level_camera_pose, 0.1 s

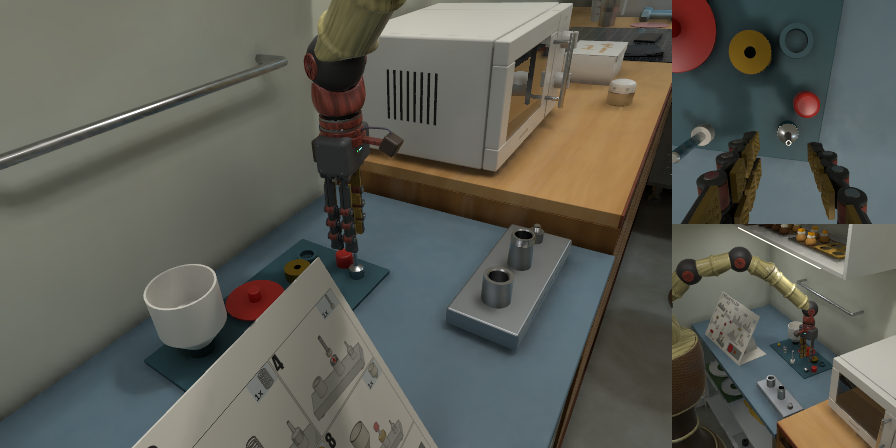R -9 417 647, 1 100 0, 44 -1 90, 44. Base. Camera 524, -4 53 85, 100 8 0
R498604412501600500544499590044 B500500500

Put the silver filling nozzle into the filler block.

R498605412501600501544499590044
